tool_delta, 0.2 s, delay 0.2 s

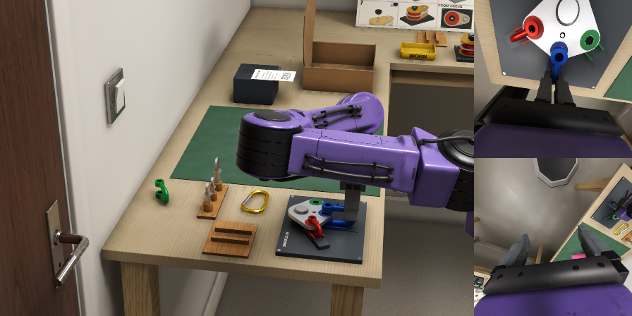R 512 488 1452, 0 100 0, -89 0 -47, 94. L 225 793 1348, 0 100 0, 19 0 98, 12. Camera 839, 0 45 89, 100 0 0

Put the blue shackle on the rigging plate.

R500500500 L506499500500500500489
